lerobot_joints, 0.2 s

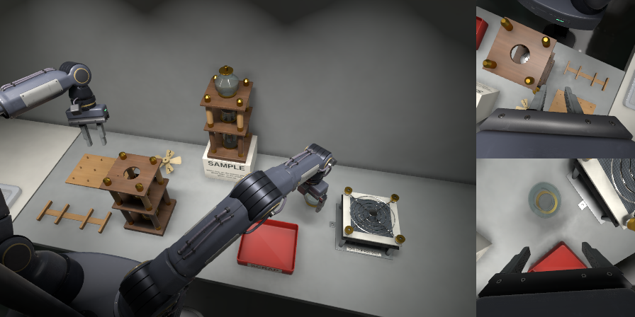R joints 36 47 1 56 -18 66 8, 510 -560 958, 0 0 -100, -61 -79 0, 105. L joints 2 35 25 71 -20 100 -136, 467 149 1154, -32 -10 -94, -31 95 1, 36. Torso joints 586. Base. Camera -116 -467 1887, 63 15 -77, 21 -98 -2
{"right_j1.pos": 35.9, "right_j2.pos": 46.6, "right_j3.pos": 0.6, "right_j4.pos": 55.7, "right_j5.pos": -18.0, "right_j6.pos": 66.5, "right_j7.pos": 7.6, "right_grip.pos": 95, "left_j1.pos": 2.4, "left_j2.pos": 35.3, "left_j3.pos": 25.3, "left_j4.pos": 71.0, "left_j5.pos": -20.0, "left_j6.pos": 99.5, "left_j7.pos": -136.4, "left_grip.pos": 32, "t1.pos": 586.0, "forward.pos": 0.0, "left.pos": 0.0, "turn_left.pos": 0.0}

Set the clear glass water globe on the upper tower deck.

{"right_j1.pos": 35.8, "right_j2.pos": 47.2, "right_j3.pos": 0.5, "right_j4.pos": 54.9, "right_j5.pos": -18.0, "right_j6.pos": 66.8, "right_j7.pos": 7.6, "right_grip.pos": 95, "left_j1.pos": 2.2, "left_j2.pos": 35.9, "left_j3.pos": 25.2, "left_j4.pos": 70.3, "left_j5.pos": -20.1, "left_j6.pos": 99.7, "left_j7.pos": -136.3, "left_grip.pos": 32, "t1.pos": 586.0, "forward.pos": 14.5, "left.pos": -6.8, "turn_left.pos": 0.0}
